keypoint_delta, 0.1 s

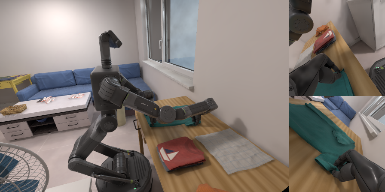R 338 585 820, 0 100 1, -23 -1 97, 7, tips 14 35 125, 22 56 126, 4 57 125, -12 55 122, -28 59 109. L 19 573 819, 0 100 0, -31 0 95, 0, tips 15 -40 125, 17 -53 126, 6 -45 63, -10 -43 56, -22 -42 51. Base. Camera 1362, -3 39 92, 100 7 0

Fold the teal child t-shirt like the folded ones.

R498503502499501505502501492t501506500i499494500m500495500r500494499l501494500 L500500500499500504502500495t504466483i506535481m500500500r500500500l500500500 B500500500
